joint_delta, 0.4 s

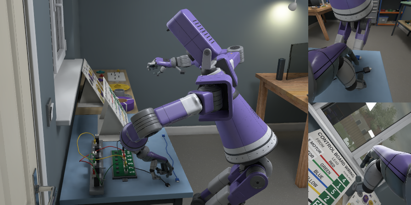R joints 90 115 -69 123 20 3 55, 468 -424 335, 71 -7 -70, 65 44 62, 14, tips 17 27 106, 17 67 108, 7 43 74, -10 40 66. L joints 110 51 -125 109 -65 77 99, 240 238 21, -36 40 -84, 74 67 0, 13, tips 17 -27 106, 17 -68 107, 7 -43 75, -10 -40 66. Torso joints 402. Base. Camera 0 1576 843, 20 -92 -32, -97 -22 3

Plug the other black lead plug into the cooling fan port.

R500499500499500500500501t499500500i500501500m500500500r500500500 L461537501517453470487500t500501500i500499500m500500500r500500500 B500500500
